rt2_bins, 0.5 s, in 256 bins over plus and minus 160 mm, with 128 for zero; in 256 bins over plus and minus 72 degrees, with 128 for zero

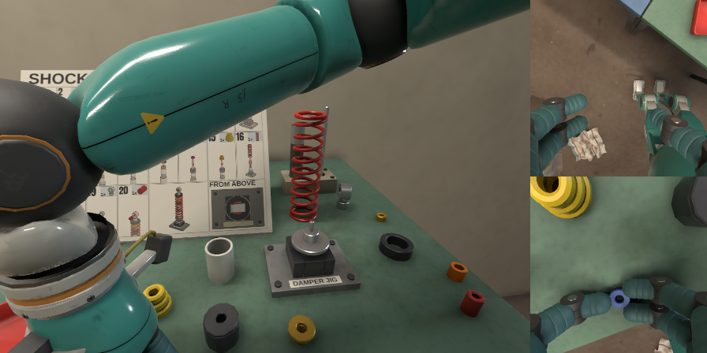R 350 -30 -1, 0 0 -100, -80 -60 0, 9, tips 0 -15 128, 12 11 130, -12 11 130. L 318 301 311, 0 0 -100, 0 -100 0, 60, tips 0 39 145, 12 -38 146, -12 -38 146. Base. Head -38 25. Camera 180 -56 275, 72 -56 -42, -61 -79 0

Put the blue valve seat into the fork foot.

0 129 110 161 130 125 128 246 128 128 128 128 128 128 128 128 128 128 128 128 128 128 128 134 128 128 128 128 128 128 128 128 128 128 128 128 128 128
